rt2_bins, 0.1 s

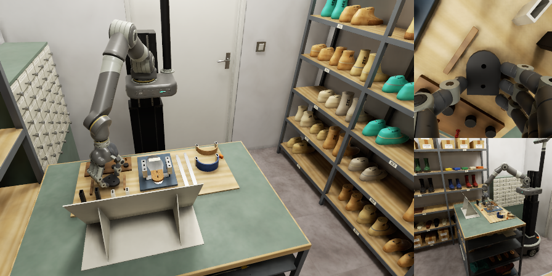R 620 -219 51, 0 0 -100, 57 -82 0, 51, tips 0 -37 176, 30 35 178, 0 37 178, -30 33 178. Base. Camera 1594 -71 858, -80 25 -55, 27 96 4

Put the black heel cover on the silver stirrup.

0 129 127 125 128 128 122 195 128 128 128 128 128 128 128 128 128 128 128 128 128 128 128
